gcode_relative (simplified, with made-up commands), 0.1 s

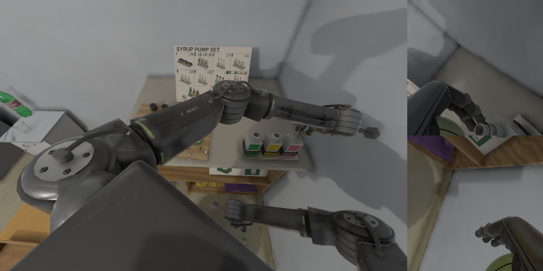R 241 -78 686, -36 -56 -75, 91 -4 -40, 96, tips 15 -12 123, 21 106 124, 4 106 125, -13 107 122, -28 104 102. L 610 -39 950, 5 10 -99, -94 -34 -8, 13, tips 15 -33 125, 23 -62 125, 6 -61 126, -10 -43 56, -22 -42 51. Base. Head 37 53. Camera 83 44 1423, 47 36 -80, 61 -79 0

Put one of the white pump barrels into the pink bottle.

T2 G91 G1 X-0.2 Y0.0 Z-2.6 A0.0 B0.0 C0.0 S0.3
